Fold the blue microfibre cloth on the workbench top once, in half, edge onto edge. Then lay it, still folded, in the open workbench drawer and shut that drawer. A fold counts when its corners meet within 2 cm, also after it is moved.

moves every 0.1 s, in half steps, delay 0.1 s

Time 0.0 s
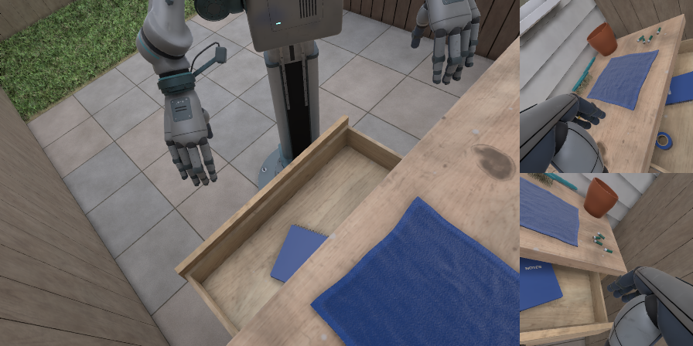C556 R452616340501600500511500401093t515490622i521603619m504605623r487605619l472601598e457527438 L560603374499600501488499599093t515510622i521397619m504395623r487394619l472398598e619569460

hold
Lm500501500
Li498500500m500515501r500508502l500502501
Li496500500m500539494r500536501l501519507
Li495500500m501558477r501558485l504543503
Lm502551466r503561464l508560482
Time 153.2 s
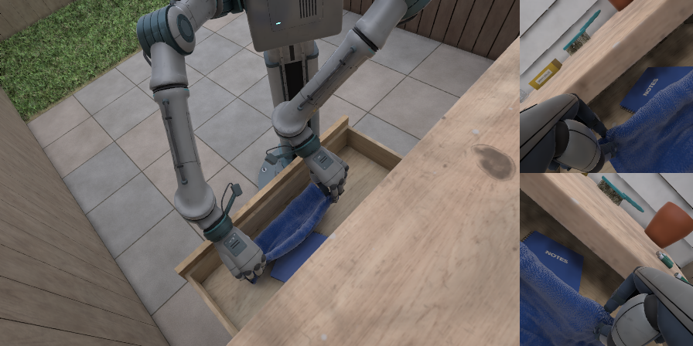C556 R468676300510599489567485427000t515536622i518552620m507532570r492529564l483531556e437579388 L512676344511599489432516571000t516454621i516437622m507466572r492471564l483469556e552580399

R524540474490500491500 L526536473490500491500
R523538476493500492500 L523534476493500492500
R520536480493500494500 L522532479493500494500
R519532482494500496500 L518530480494500496500
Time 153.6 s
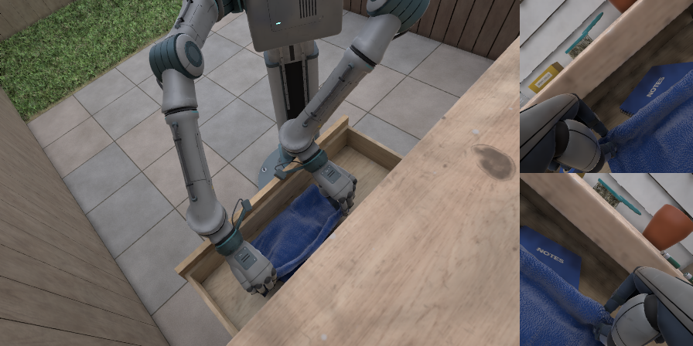C556 R473684294517597483566476429000t515536622i518552620m507532570r492529564l483531556e437592386 L518684338517597483433524570000t516454621i516437622m507466572r492471564l483469556e550587398

R516528485495500498500 L513526484497500497500
R511522489497500497500 L511520489
R508512493 L507512495
R503504497 L503504497
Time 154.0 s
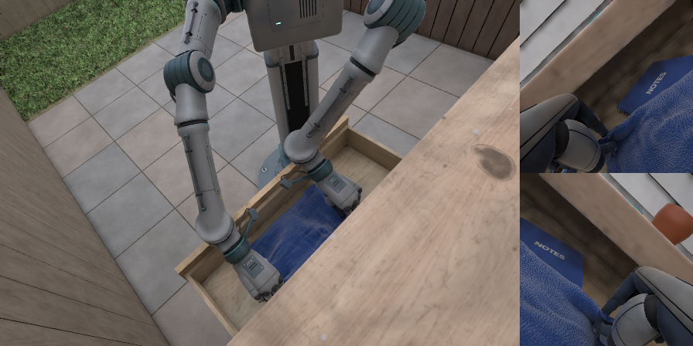C556 R476690291519596480565473429000t515536622i518552620m507532570r492529564l483531556e440603386 L521689334519596481433527569000t516454621i516437622m507466572r492471564l483469556e549592398

hold
R499500498
hold
hold
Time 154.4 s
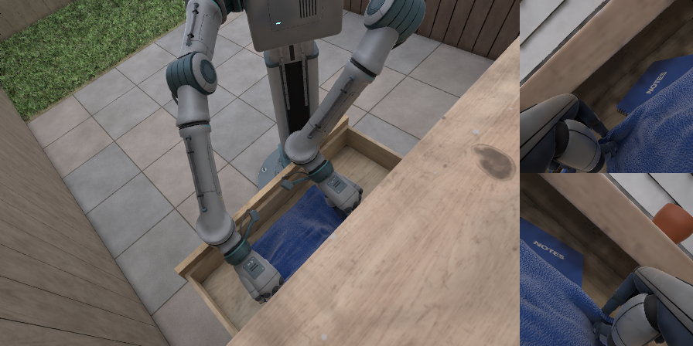C556 R476690290519596480565472429000t515536622i518552620m507532570r492529564l483531556e441604386 L521690334519596481433527569000t516454621i516437622m507466572r492471564l483469556e549592398

Ri504478489 Lt502480490
Rt502513495i502489496m500501504r500500502l500500502 Lt501492495i502510498m500501501r499500502l500500502
Rt501494499i499510502m500502510r499501506l500500508 Lt499514500i499495500m500500508r499499506l500500508
Rt500481501i497525503m500503512r499500509l499501513 Lt499526502i499485501m500498513r500500509l500500511
Rt500479500i497529502r499502510 Lt498531501i498482500r500498510l500500507
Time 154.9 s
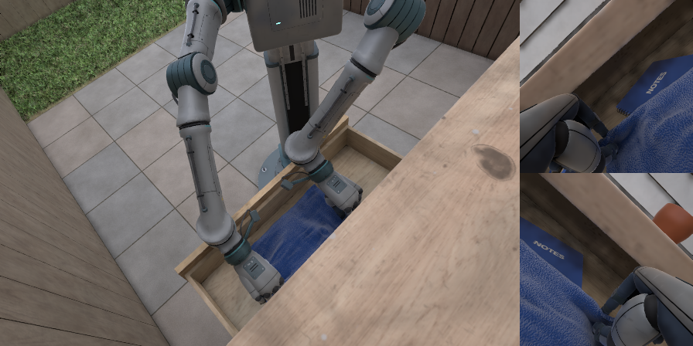C556 R476690290519596480565472429000t515534621i518556621m507533577r492529569l483531561e441604386 L521690334519596481433527569000t516460621i516435622m507467576r492471569l483469561e549592398

Rm500503508r500502507 Lt499521500i499487500m500498507
Rt500490500i500507500m500501505r500501503l500501504 Lt500512499i500495500m500499503r499499503l500499502
Rt500493500m500501503 Lt500507499i500499500m500499502r499499502l500499505
L500502500499500498500
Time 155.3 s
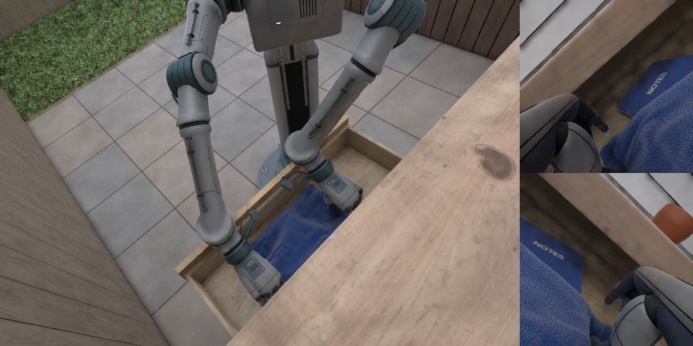C556 R477690290519596480565472429028t515516622i515581623m507536586r491531578l482532570e441604386 L521689334519596480433527569027t515484621i515419623m507464586r491469577l482469567e549592398

R500500500 L500500500t500504500l500499502
Ll500499502
R500498500t500497501 L500498500t500503501
L500498500
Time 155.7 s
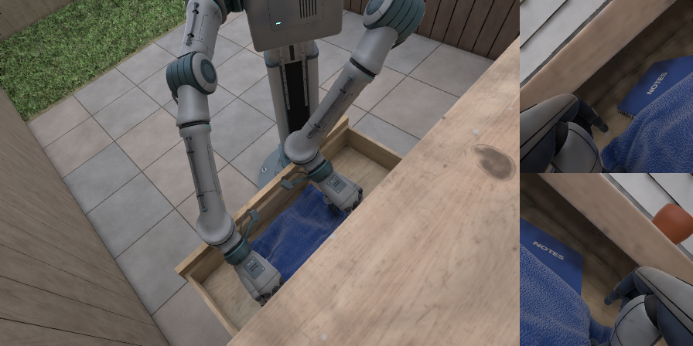C556 R477690290519596480565473429030t515514621i516581623m507536586r491531578l482532570e441604386 L521689334519596480433528569030t515486621i515420623m507464586r491468579l482468570e548592398

R498498501 L500498500
R498498501t500502500i500497500 L500498500t500498500i500507500
R500494500t500511500i499491500 L500494500t500490500i500513500
R498490501t500511500 L498490501t500490500
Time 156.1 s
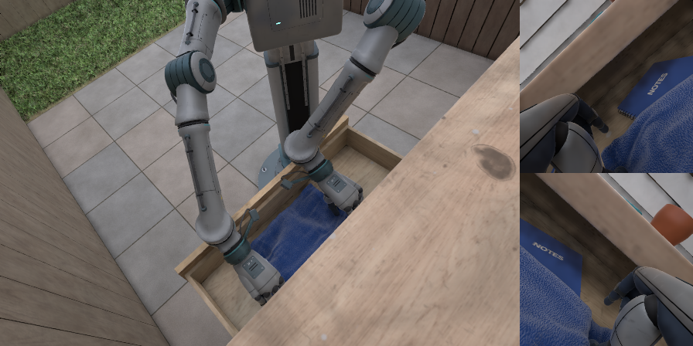C556 R476689291519596480565473429029t515514622i516579623m507536586r491531578l482532570e440603386 L521689334519596480433528569028t515486622i515423623m507464586r491468579l482468570e548592398

R494478502497500499500t500509500i500494500 L497478503497500499500t500491500i500505500
R491466505t500505500i500492500 L492466507t500495500i500504500
R483462513503500503500t500504500 L485462516503500503500t500495500
R475466518512500510500 L481466522511500511500t500500499i501504500
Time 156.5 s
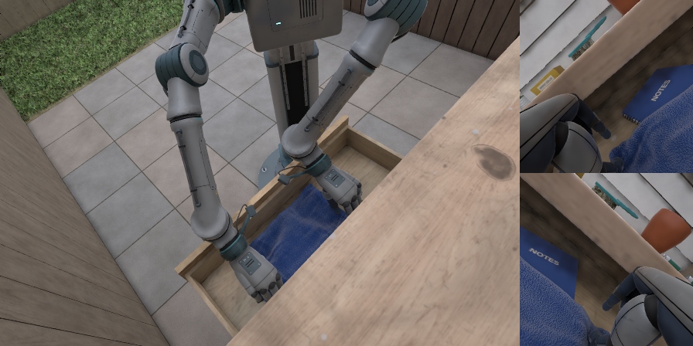C556 R475684291519596479565472430013t515525622i515569623m507536587r491531578l482532570e438598386 L520683335520596479434528569013t515476622i515433623m507464586r491468579l482468570e548588398

R467474521520500518500t500504500 L476474526518500519500t501492498i502511498m500501498r501501497l501500499
R464480522524500523500t500505498i501494499r500500499l501500500 L473482530524500523500t500498500i500503500m499500500r500501499l500500501
R462488523526500524500t500503500i500499500r500501500 L471488530526500524500t501490498i501508498m500501498r500501497l500500499
R461494521526500524500t500501500i500501500r500501500 L473496531526500522500t499500501i499494501m500500501r500500501l500500501
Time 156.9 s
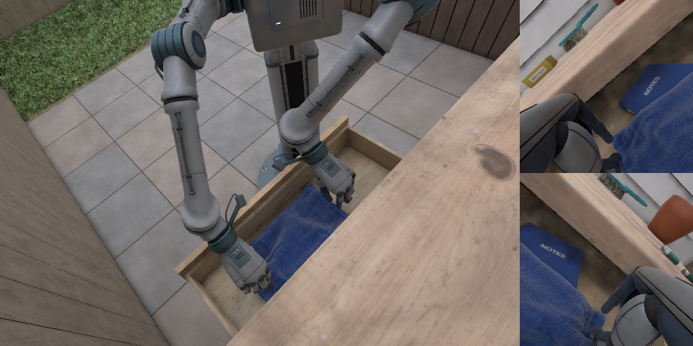C556 R467679297506600494568491427005t515530621i516563622m507536587r491531578l482532570e440586386 L513678342505600494431508572004t516471621i516440622m506464586r491469578l482468570e554583399

R470498516520500520500r499500500l500500501 L479500525520500518500r501500500
R481498512514500514500r500499500 L485500516514500514500r500500501
R491500505507500508500 L492500507507500508500
R496500501503500503500 Lr500500499
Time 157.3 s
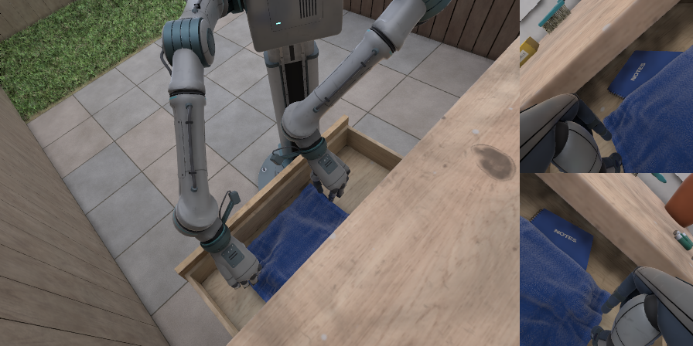C556 R461678300493600507568509427006t515530622i515565623m507536587r491531579l482532570e446584386 L509678348493600507431490572006t515471622i515435623m506464586r492469579l482468570e560583399

Rr500500499 Lr500500499
hold
R501502502 L502502499
R499512503497500497500 L507512495497500497500
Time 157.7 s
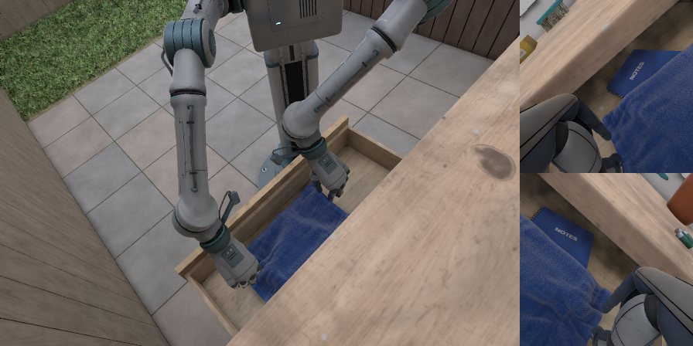C556 R460678301493599508568511427006t515530622i515565623m507536587r491531578l482532571e447585386 L509678348493599507431490572007t515471622i515435623m506464586r491469578l482468570e561583399

R495526504493502494500e489506500 L512526491493502494500
R488542507490502491500e476514498 L514540486489502489500
R486552508489502489500e463524499 L517548483487502488500
R491546505493502492500e472526500 L513544489490502491500
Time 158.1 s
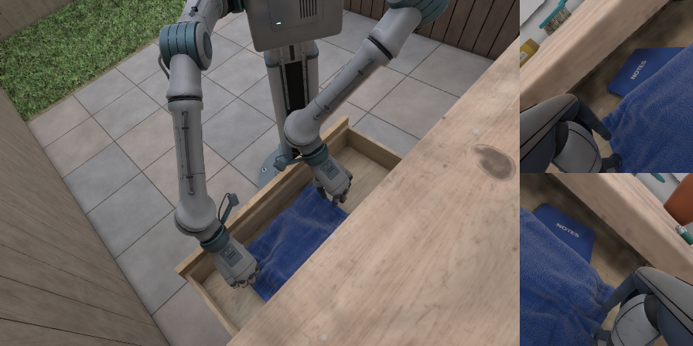C556 R459685302498600502567503426006t515530622i515565623m507536587r491531578l482532571e444586386 L512684345499600502431498573007t515471622i515435623m506464586r491469578l482468570e559586398

R495536504496502495500e485524499 L507536495
R501522502497500499500 L504522499497500499500
R500514500 L502514499
L500508500
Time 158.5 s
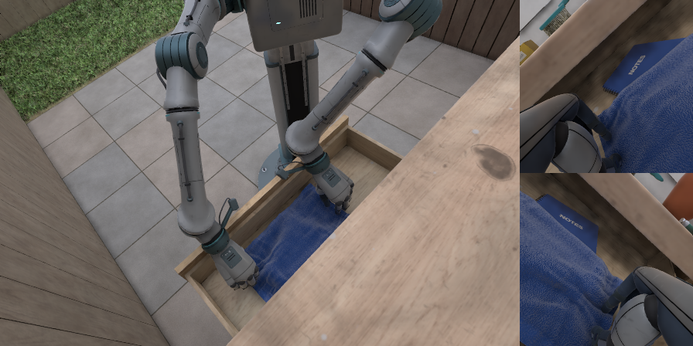C556 R458692302500600499567499425006t515530622i515565623m507536587r491531578l482532571e440591386 L513691344502600498432503573007t515471622i515435623m506464586r491469578l482468570e556591398

Lt500499500
R500502500
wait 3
R503504501 L499504498
L497504497
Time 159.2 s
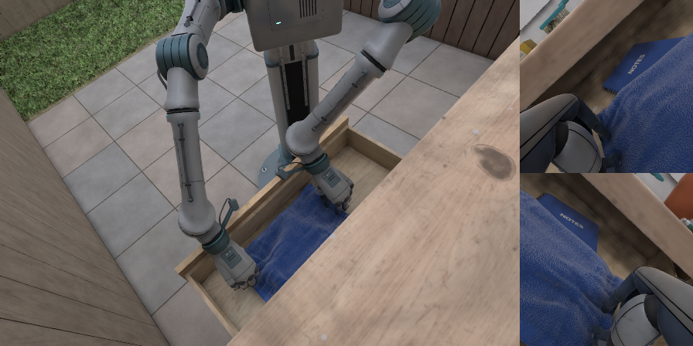C556 R458692302500600499567499425006t515530622i515565623m507536587r491531578l482532571e440592386 L513691344501600498432503573006t515470622i515435623m506464586r491469578l482468570e556591398

R503504501
L499504498
Rt500499500 Lt501500501
hold
Rt501504500i501495499 Lt501495500i500505499
Lt501494500
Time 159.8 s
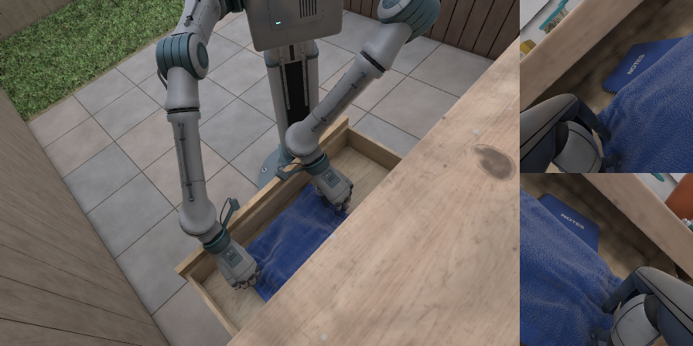C556 R459692303500600499567499425006t514530622i515565623m507536587r491531578l482532571e440592386 L513692344501600498432503573006t514470622i515435623m506464586r491469578l482468570e555592398

Rt501504500i500497499
Rt500504500i499502500 Lt501495500i500499500
Rt500504500i499503501
Rt500504500i499504501 Lt500495500
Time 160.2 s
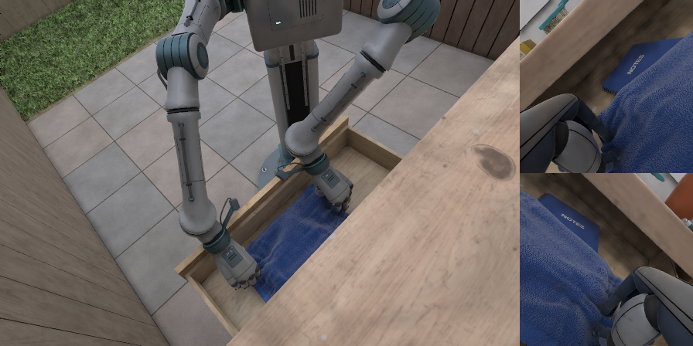C556 R459692303500600499567499425001t515534622i516563622m507536587r491531578l482532571e440592386 L513692344501600498432503573000t515465622i516438622m506464586r491469578l482468570e555592398

Rt500504500i499507501 Lt500495500i499493501
Rt501505500 Lt500495500
Lt500494500
Rt500504500 Lt500494499
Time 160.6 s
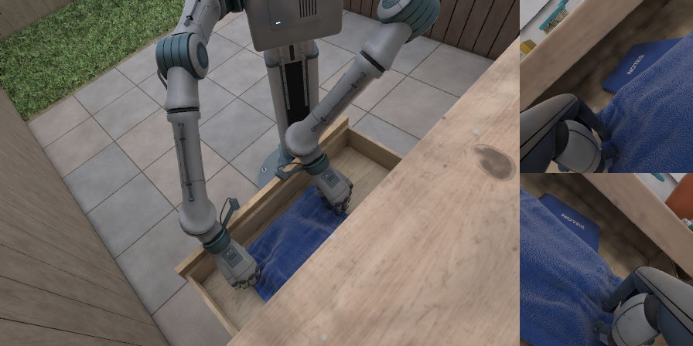C556 R459692303500600499567499425000t515538622i515569623m507536587r491531578l482532571e440592386 L513692344501600498432503573000t515461623i515432623m506464587r491469578l482468570e555592398

Rt500504500 Lt500493499
Rt500505500 Lt500493499
hold
Rt500506499 Lt500493499
Rt500507499 Lt500496498i500504500
Lt501487494i502512498m500502497r500500498l500500499
Lt502479490i503520496m500502496r500501496l501501497
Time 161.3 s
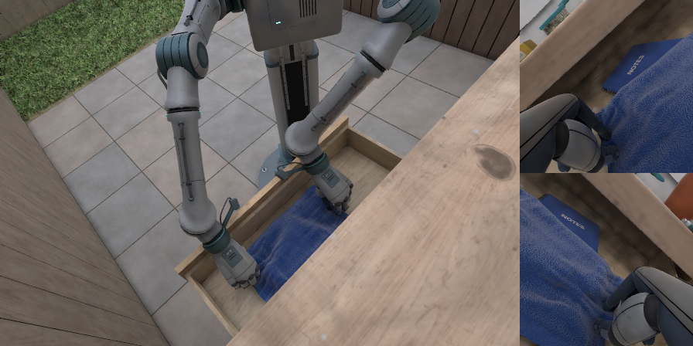C556 R459692303500600499567499425000t515540624i515570623m506538587r491531578l482532571e440592386 L513691344501600498432503573000t515459624i515433623m506463587r491469578l482468570e555592398

Ri500499500 Lt503476487i504523493m500502496l502501496
Rt501512494i502488498m500498498r500500498l501500499 Li503519494m500502496r500501496l502500496
Rt502520490i503480496m500498496r500499496l501499497 Lt502476488i503520493m500502496r500501496l502500496
Rt503525487i504475493l502499496 Lm500502496r500501496l501501496
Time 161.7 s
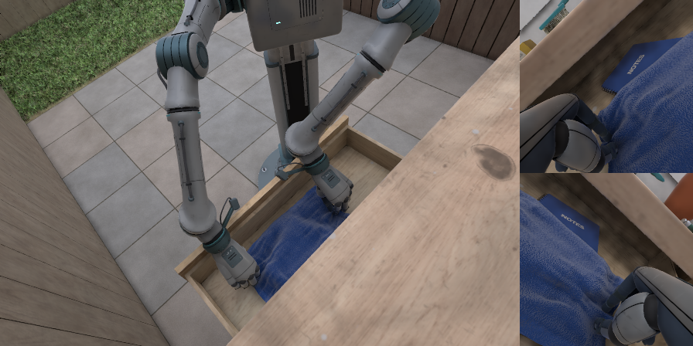C556 R459692303500600499567499425000t516543622i516564622m506538587r491531578l482532570e440591386 L513692344502600498432503573000t516456622i516439622m506463584r492470574l483469565e555592398

Rt502521489m500498496r500499496l502499496 Lm501502496r500501496l501501496
Rm500498496r500499496l502500496 Lm501502496r500501496l500501496
Rm500498496r500499496l502500496 Lm501502496r500501496
Rm500498496r500499496l501499496 Lr500501496l500500498
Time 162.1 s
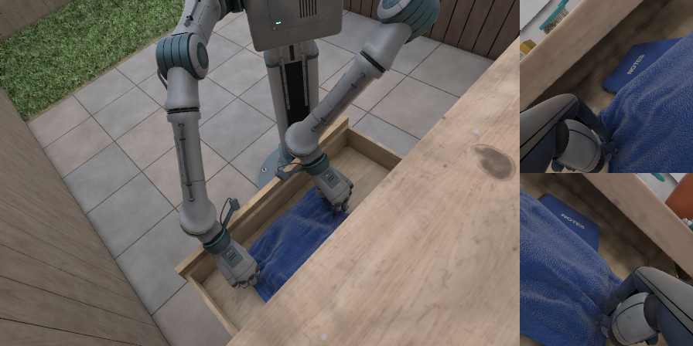C556 R459692303500600499567499425000t516545621i516561622m506538583r492530573l484531564e440592386 L513692343502600498432503573000t516456622i516439622m506463582r492471569l484470559e555592398

Rm500498496r500499496l501499496 Lm500501496r500501496l500499498
Rm500498496r500499496 Lr500500496
Rm501499496r500499496l500500498 Lm500501496
R501496497503500501500i503482494m501499496r500499496 L501498497505500502500m500501496r500500497
R501490497506500504500m501499496r500500496l500501499 L503490497509500507500m500501496r500500497
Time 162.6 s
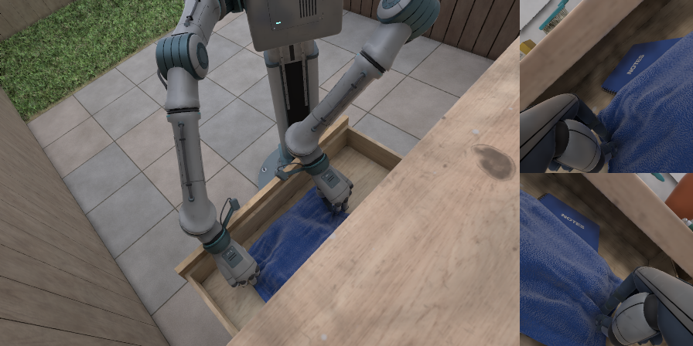C556 R459692303500600500567500425000t516545621i516561622m506537581r492528568l484530559e440592386 L513692344501600498432502573000t516455622i516439622m506463580r492472566l483469557e555592398

R505480496507500508500m500499496l500501499 L507482495516500515500m500501496
R505472496510500509500m500499496r500500497l500501499 L507474495520500518500m501501496r500499498
R503474497509500507500m500499496r500500497 L507474495515500516500
R501482497507500506500m500499496 L502482495511500511500m500501497
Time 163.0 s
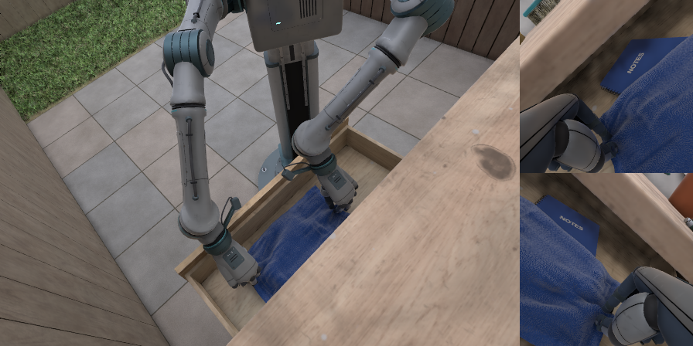C556 R459688302495600506567507426000t516545621i516561622m506537578r492528566l483531557e444590386 L513687343491599510433486573000t516455622i516439622m506464576r492471564l483469557e561590398

R502492499 L499492498507500506500
Rm500499497r500501498 L499498498m500502498
Rm500498498l501500500 Lm500502498
hold
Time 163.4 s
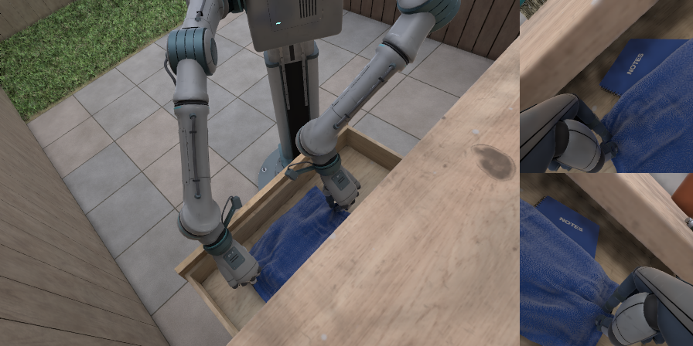C556 R459686302493599508566510426000t516545621i516561622m506536574r492529564l483531557e447589385 L513686343487598514433481572000t516455622i516439622m506465575r492471564l483469557e565590399

Rm500498498 Lm500501497
Rm501499498 L502500499
R503500497m501499497 L503500497497500497500m501501497
R506500493497500499500 L506498493493500494500
R509498490497500497500m500499498 L507498491490500491500m501501498
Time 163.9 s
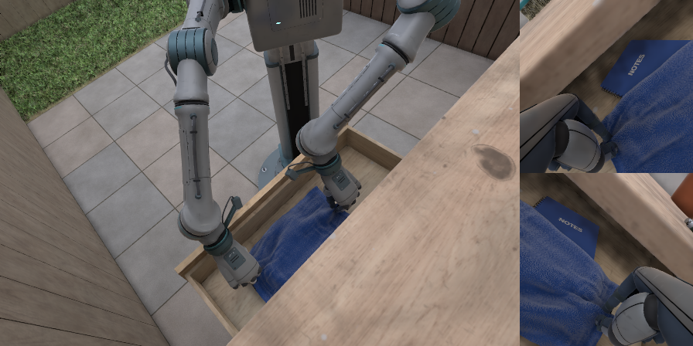C556 R460686301493600507566510426000t516545621i516561622m507534572r492529564l483531556e447589385 L514686342488599512433483572000t516455622i516439622m507466573r492471564l483469557e564590399

R510498488m500499498 L509498490490500491500
R509500490497500499500 L508498493493500492500
R506500493497500499500m500499498 L507498495493500494500m500501498
hold
